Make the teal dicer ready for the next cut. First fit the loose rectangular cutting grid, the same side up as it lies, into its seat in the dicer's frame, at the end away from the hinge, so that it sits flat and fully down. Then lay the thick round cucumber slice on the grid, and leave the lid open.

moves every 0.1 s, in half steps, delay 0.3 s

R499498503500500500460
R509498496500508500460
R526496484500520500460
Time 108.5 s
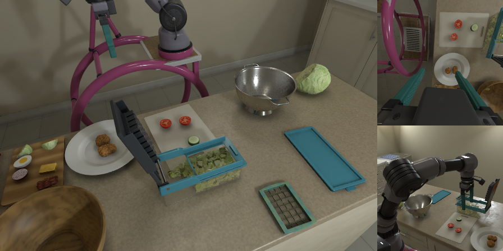C542 R436578427500600500536500407080e414498521

R550496466497538499500
R573494453497556499500
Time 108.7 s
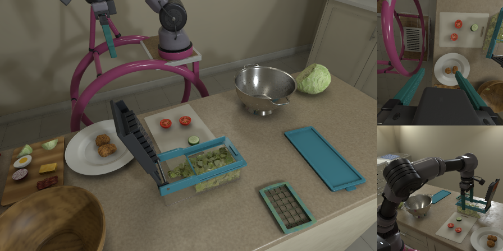C542 R437578427500600500535500406080e414498521

R588492444497568497460
R595492438497574497479
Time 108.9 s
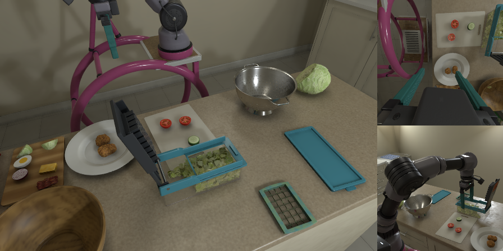C542 R440577425500600500526500404077e415498518

R594494437497576497500
R597498438497576497500
